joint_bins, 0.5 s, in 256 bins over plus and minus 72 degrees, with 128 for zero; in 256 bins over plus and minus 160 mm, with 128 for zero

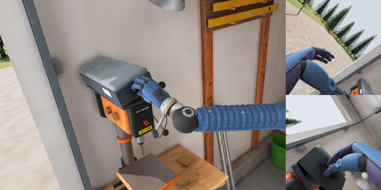R joints 47 126 -20 126 14 -54 76, 459 -700 1654, 65 -74 -17, 35 9 93, 7, tips 13 27 145, 22 49 141, 5 49 141, -11 49 136. L joints 114 36 -33 110 -101 81 -44, 416 59 1856, 18 -98 -1, -98 -18 10, 116, tips 15 27 139, 23 -111 142, 6 -111 142, -11 -111 137. Torso joints 441. Camera 245 37 1961, 24 -89 -39, -97 -20 -14

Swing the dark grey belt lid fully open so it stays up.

110 147 138 119 149 159 79 0 128 128 128 128 128 128 128 128 128 128 128 128 128 128 128 128 128 128 128 255 128 128 128 128 128 128 128 128 128 128 128 128 127
